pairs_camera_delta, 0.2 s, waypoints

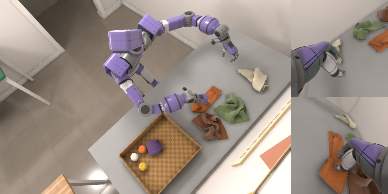R 409 35 1327, 18 42 89, 95 -32 -4, 25, tips 15 27 124, 21 67 125, 4 67 125, -12 68 122. L 600 -285 1305, 19 41 89, -69 -58 42, 52, tips 14 -13 124, 21 -80 125, 4 -80 126, -13 -81 122. Base. Camera 1311, -19 -41 -89

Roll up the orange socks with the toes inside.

R: position x=-3 y=-6 z=-13 rotation rx=+2.0 ry=+5.8 rz=-1.4 grip=+8 thumb thumb_x=+0 thumb_y=-5 thumb_z=+0 index index_x=+0 index_y=+4 index_z=+0 middle middle_x=+0 middle_y=+4 middle_z=+0 ring ring_x=+0 ring_y=+4 ring_z=+0 | L: position x=-1 y=-1 z=+0 rotation rx=-0.1 ry=-0.2 rz=-0.4 thumb thumb_x=+0 thumb_y=-1 thumb_z=+0 index index_x=+0 index_y=+0 index_z=+0 middle middle_x=+0 middle_y=+1 middle_z=+0 ring ring_x=+0 ring_y=+0 ring_z=+0 | base forward=+0 left=+0 turn_left=+0.0
